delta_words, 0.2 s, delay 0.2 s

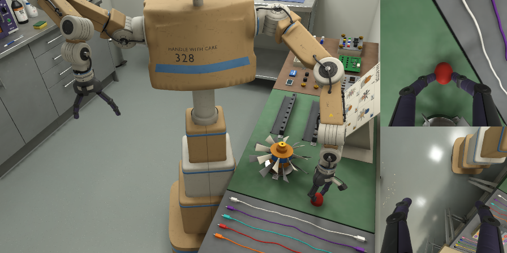R -379 642 885, 0 100 0, 100 0 2, 126, tips 0 -74 146, 0 74 147. L 409 990 751, 0 100 0, -83 0 -55, 28, tips 0 22 146, 0 -22 146. Base. Camera 1809, -5 63 77, 100 8 0

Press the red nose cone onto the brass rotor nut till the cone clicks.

L up 10 away 1 close 17t500469483i500545473 B500500500
